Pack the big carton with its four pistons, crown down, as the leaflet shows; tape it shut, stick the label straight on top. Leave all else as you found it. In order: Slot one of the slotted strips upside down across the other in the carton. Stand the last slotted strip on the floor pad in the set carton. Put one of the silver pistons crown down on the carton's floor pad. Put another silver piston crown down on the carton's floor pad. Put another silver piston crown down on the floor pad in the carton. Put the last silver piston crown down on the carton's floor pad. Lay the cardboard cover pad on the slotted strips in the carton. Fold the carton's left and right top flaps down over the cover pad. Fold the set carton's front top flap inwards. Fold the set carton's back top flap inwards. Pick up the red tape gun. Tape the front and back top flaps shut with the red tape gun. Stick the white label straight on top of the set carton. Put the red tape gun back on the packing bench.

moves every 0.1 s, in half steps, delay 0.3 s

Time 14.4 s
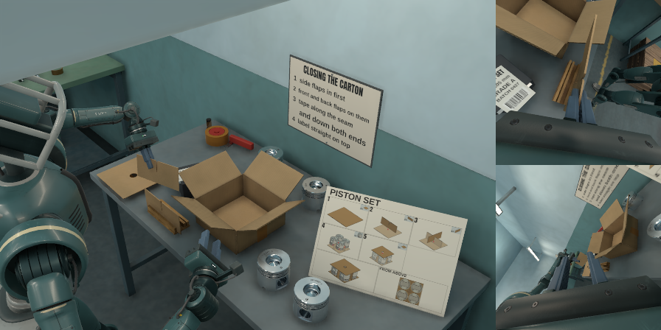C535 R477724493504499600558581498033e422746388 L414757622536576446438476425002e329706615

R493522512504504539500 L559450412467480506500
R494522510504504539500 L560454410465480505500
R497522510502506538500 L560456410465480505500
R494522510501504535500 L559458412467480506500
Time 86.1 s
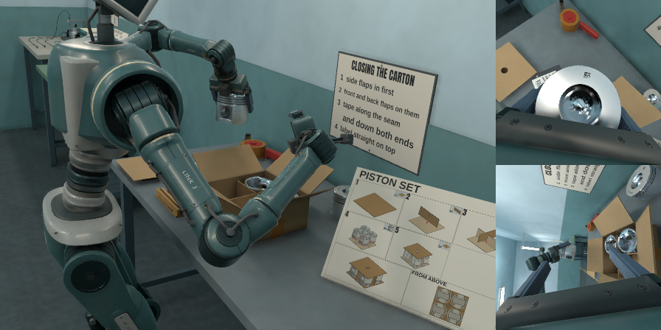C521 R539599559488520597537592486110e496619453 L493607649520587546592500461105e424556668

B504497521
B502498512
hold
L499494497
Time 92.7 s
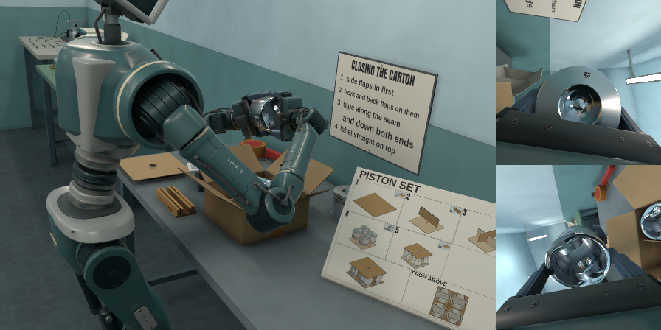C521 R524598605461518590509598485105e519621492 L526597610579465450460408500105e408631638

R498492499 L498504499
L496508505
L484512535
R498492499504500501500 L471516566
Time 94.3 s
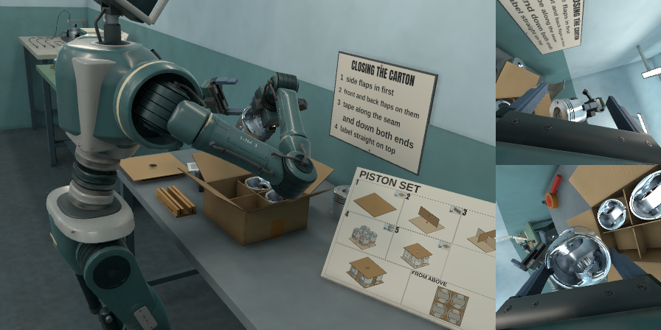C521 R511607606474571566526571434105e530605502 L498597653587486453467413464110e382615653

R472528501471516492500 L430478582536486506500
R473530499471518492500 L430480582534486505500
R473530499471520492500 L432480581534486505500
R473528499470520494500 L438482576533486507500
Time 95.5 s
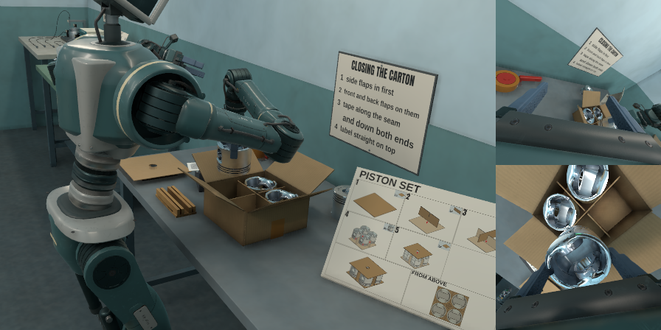C521 R497629607499599513498513401105e525595532 L464587698596529495507459409110e355586654

R492510497490514499500 L474494540524472517500
R496500499498504499500 L475494536521474513500
L484496522514484509500
hold
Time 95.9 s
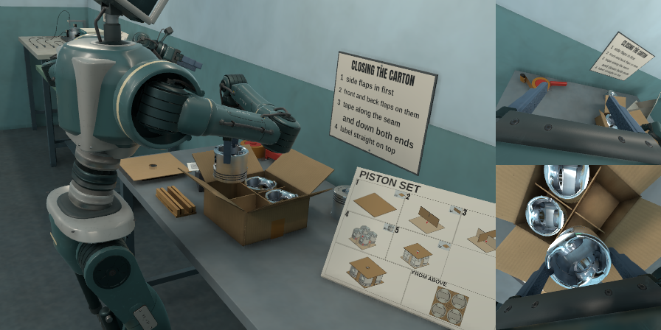C521 R494634606500600500483500402105e524592537 L458586706590538520530478407110e351586652

hold
hold
hold
L481504513504488506500
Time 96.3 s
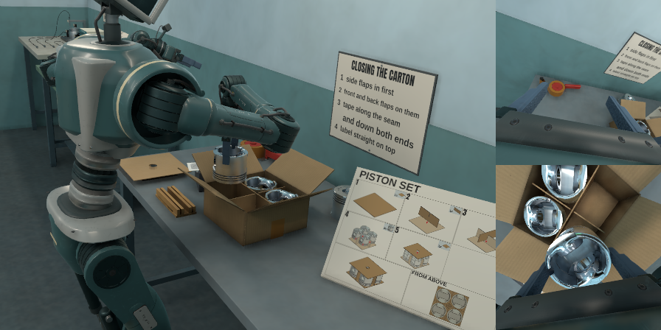C521 R494635606500600500482500402105e523592538 L456585711586541531540487409110e350585651

L462510525507476511500
L447520526501470511500
L437526523495468509500
L434532520491466508500
L432532519489466507500
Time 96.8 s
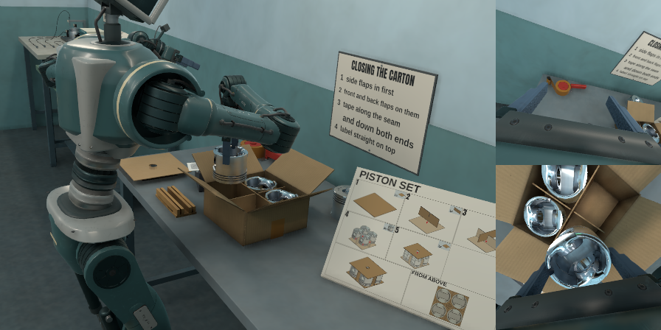C521 R494635606500600500482500402105e523592538 L452586713581543540548491413110e349587650

L432534519489466507500
L430534520489466507500
L432534519489468507500
L431534517491468508500e489508483
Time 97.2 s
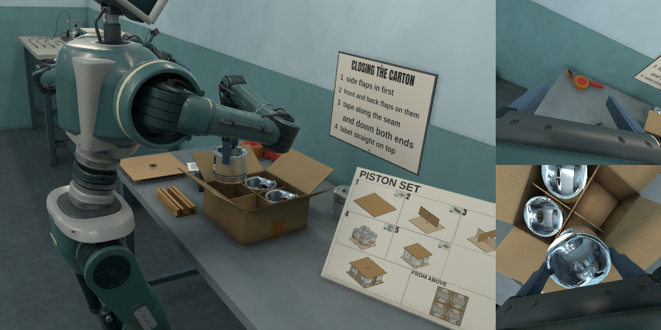C521 R494634606500600500482500402105e523592538 L438593718566550555568490427110e346592645

L431536517491466508500e489506483
R500492500 L431534517489466507500e492506487
L430534519489466507500e493504489
L428534518489466507500e494504492
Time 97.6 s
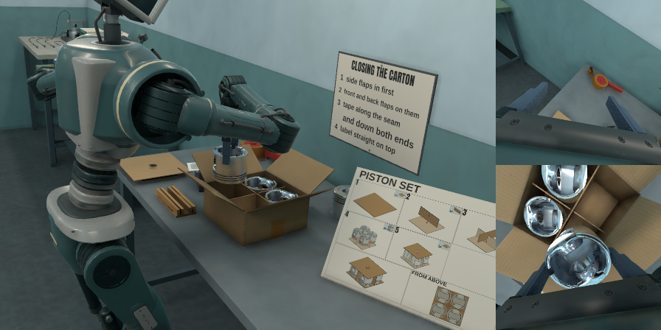C521 R494635606500600500482500402105e523592538 L423600723549558565584489447110e343595640

L432532515491466508500e496502494
L432532515491466508500e497500497
L430534514489468507500e497498497
L430534514489468507500
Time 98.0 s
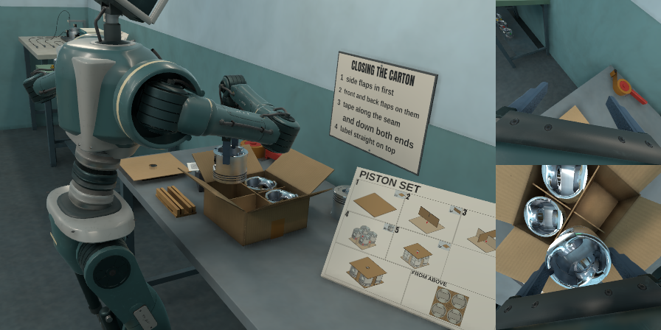C521 R494634606500600500482500402105e523592538 L408608727528565570595490471110e342596638

L430534514489466507500
L430534514489466507500
L432532513491466508500
L435528510492468506500
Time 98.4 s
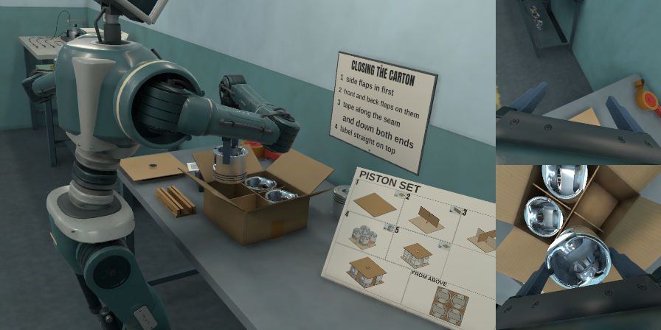C521 R494634606500600500482500402105e523592538 L394615730508571570600494496110e341596637

L458518505494480504500
hold
hold
hold
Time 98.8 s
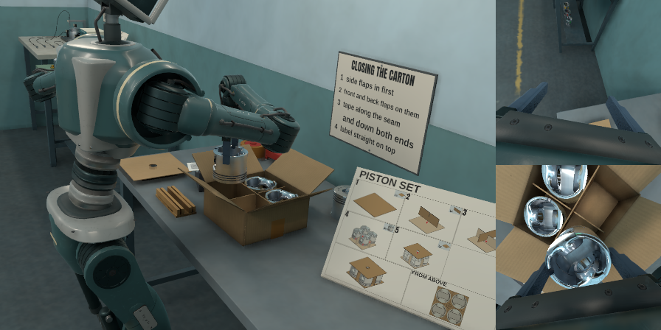C521 R494634606500600500482500402105e523592538 L379622733487576564598499521110e342595639

hold
R506510496
R509526492
R506530494
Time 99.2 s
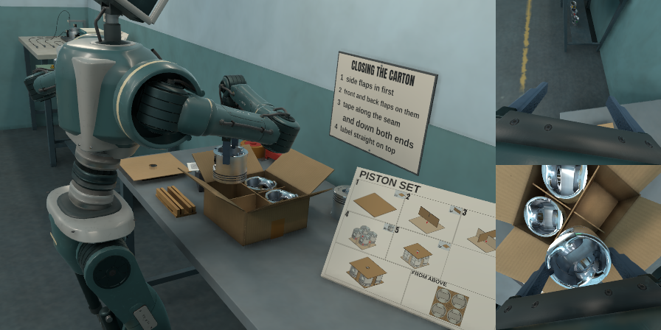C521 R494634606500600500482500402105e523592538 L377623733485577562597500524110e342595639

R501524498
R496524501
R496524501
R497534501
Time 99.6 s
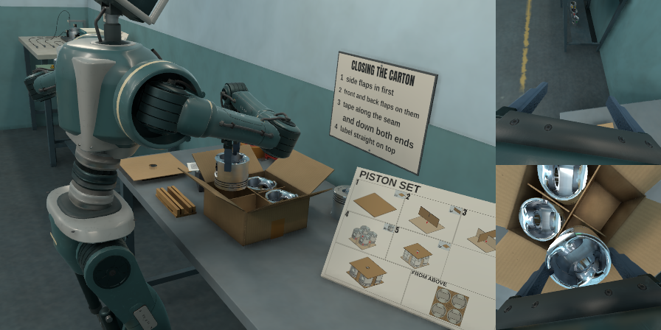C521 R496640605500600500482500402105e524594536 L377623733485577563597500524110e342595639

R498546499
R501556498
R501558498
R501552498
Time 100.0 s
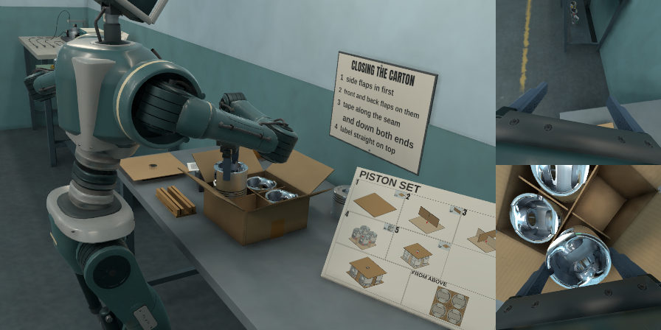C521 R495649605500600500482500402105e522597535 L377623733485577563597500524110e342595639

R500542500
R500528500
R498516499
R500504500
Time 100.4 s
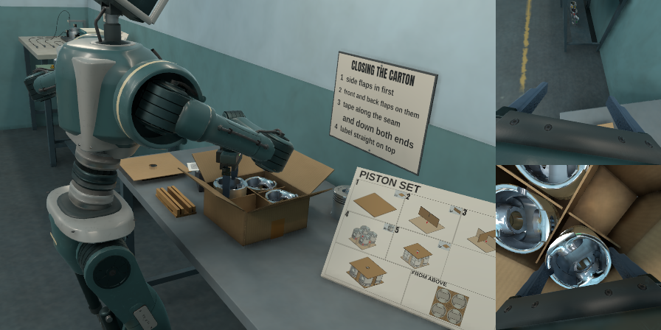C521 R496662605500600500482500402105e520603534 L377623733485577563597500523110e342595639

R500496500500500500510
hold
hold
hold
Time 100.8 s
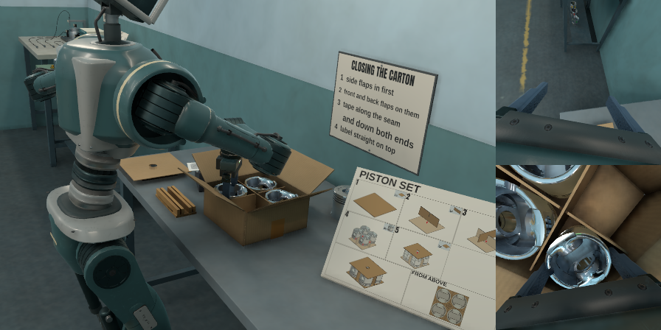C521 R496666605500600500482500402105e519605534 L377623733485577563597500524110e342595639

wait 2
R501496498
R501464498
R503428499504498499500
R510420497513494498500
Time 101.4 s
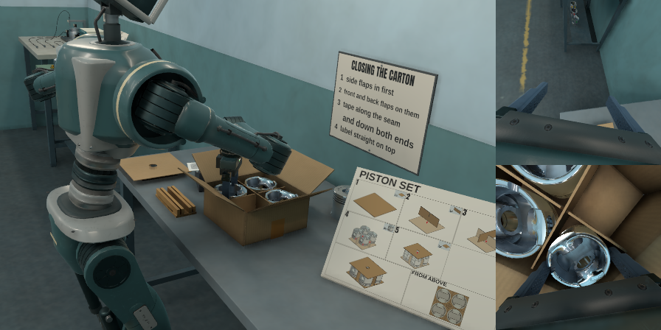C521 R496665605500600500482500402110e519605534 L377623733485576563597500524110e342595639

R520430492522490497500
R527440488531486496500
R533444484534484495500
R534448480534484495500
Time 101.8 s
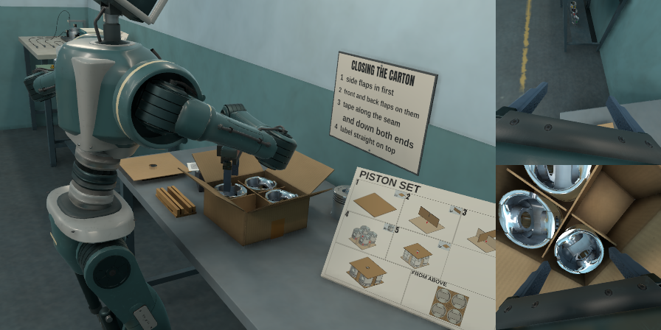C521 R496653605501600505484505401110e523600532 L377623733485577563597500524110e342595639

R537450479535484495500
R540452476535484495500
R541454474534484495500
R540454476534484495500
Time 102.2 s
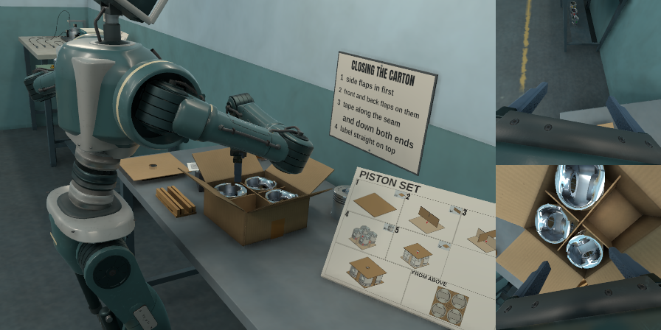C521 R503641601503596529496529404110e531597517 L377623733485576563597500523110e342595639

R540454476535484495500
R541454474535482495500
R541454472534482495500
R541456472533484496500
